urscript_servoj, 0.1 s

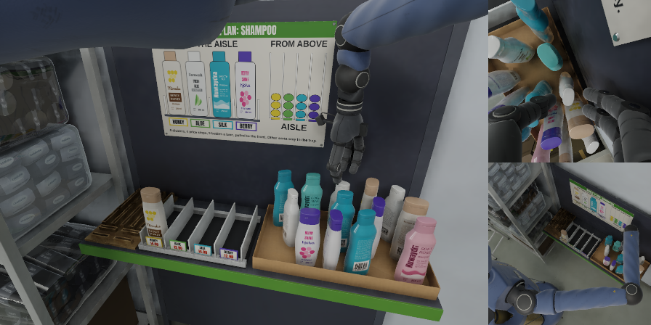R joints 99 54 -114 89 -71 0 152, 824 -501 212, 9 -5 -99, 88 -46 10, 43, tips 0 -33 177, 15 31 178, -15 33 178. Torso joints 908. Base. Camera 59 -416 605, 87 23 -45, 24 -97 -2
servoj([1.7240, 0.9448, -1.9903, 1.5576, -1.2308, -0.0064, 2.6588])
rq_move(183)
set_thumb([0.000, -0.033, 0.177])
set_index([0.015, 0.031, 0.178])
set_middle([-0.015, 0.033, 0.178])
set_torso([0.908])
set_base([0.000, 0.000, 0.0000])

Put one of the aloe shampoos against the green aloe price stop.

servoj([1.6867, 0.9421, -1.9868, 1.5417, -1.2058, -0.0222, 2.6743])
rq_move(198)
set_thumb([0.000, -0.029, 0.177])
set_index([0.015, 0.026, 0.178])
set_middle([-0.015, 0.028, 0.178])
set_base([0.000, 0.000, -0.0004])
